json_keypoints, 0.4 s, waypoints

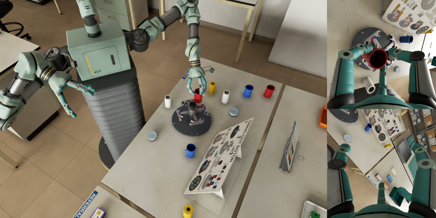R 384 -103 485, 48 61 -63, 87 -39 29, 142, tips 0 -82 147, 71 41 147, -71 41 147. L 273 480 195, 60 -5 -80, 80 -6 60, 46, tips 0 26 144, 30 -14 145, -30 -13 146. Base. Camera 1075 33 1159, -61 17 -78, 32 95 -4
{"right": {"points": [326.4, -175.9, 560.8, 313.0, -71.0, 461.8, 454.8, -134.2, 508.5], "thumb": [0.0, -81.8, 146.7], "index": [70.7, 40.8, 146.7], "middle": [-70.7, 40.8, 146.7]}, "left": {"points": [201.4, 485.9, 291.4, 299.4, 478.4, 215.2, 247.0, 482.3, 175.7], "thumb": [0.0, 26.4, 143.5], "index": [30.3, -13.6, 145.3], "middle": [-30.5, -12.7, 145.6]}, "base": [0.0, 0.0, 0.000]}

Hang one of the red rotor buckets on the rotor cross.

{"right": {"points": [326.7, -175.7, 560.6, 313.5, -70.8, 461.7, 455.3, -134.0, 508.5]}, "left": {"points": [201.6, 486.6, 283.6, 293.6, 478.8, 202.8, 252.4, 482.1, 172.0], "thumb": [0.0, 26.2, 143.4], "index": [17.7, -10.4, 141.7], "middle": [-17.6, -10.0, 142.0]}, "base": [0.0, -0.2, 0.000]}
